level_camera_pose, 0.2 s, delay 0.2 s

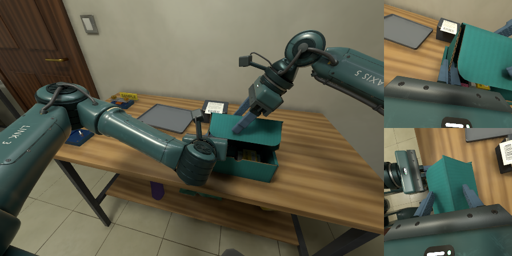R 130 232 360, -45 88 12, 27 0 96, 68. L 54 303 374, 22 41 89, 97 -2 -24, 2. Base. Camera 409, 0 58 81, 100 0 0
R532558340455588512527500596068 L514576343522541589597498476002 B500500500

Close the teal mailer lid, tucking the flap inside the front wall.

R534562344455588514526499596051 L514576343523541588597497476004
